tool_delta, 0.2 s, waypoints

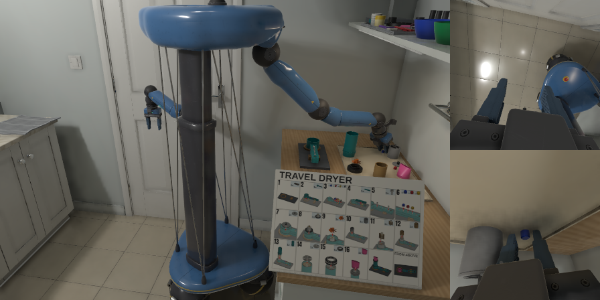R 830 700 1525, 46 83 32, -56 0 83, 26. L -435 696 1845, 0 100 0, 99 0 -17, 56. Base. Camera 1547, 0 42 91, 100 0 0

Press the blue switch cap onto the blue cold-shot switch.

R500500500500500500474 L500500500 B500500500
